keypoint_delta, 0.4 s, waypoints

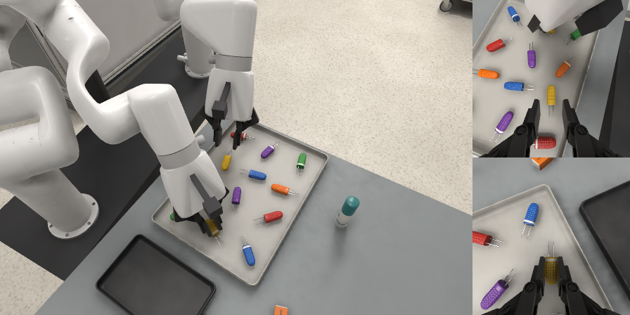R -75 580 262, 28 85 -44, -85 0 -53, 17. L -39 540 450, -12 84 -52, -98 0 22, 34. Camera 1465, -3 81 59, 100 3 0

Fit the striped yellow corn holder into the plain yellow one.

R499491501487500492516500511 L500500500
